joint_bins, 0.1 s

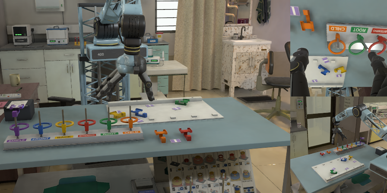R joints -5 56 -15 65 11 69 86, 872 -48 179, -14 -3 -99, -9 -99 4, 147, tips 0 -86 178, 30 125 157, 0 84 180, -30 124 157. Torso joints 604. Base. Camera 2092 -330 524, -93 26 -27, 27 96 -1

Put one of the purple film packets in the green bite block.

128 128 128 128 128 128 128 254 128 127 127 128 128 128 128 128 128 128 128 128 128 128 128 128
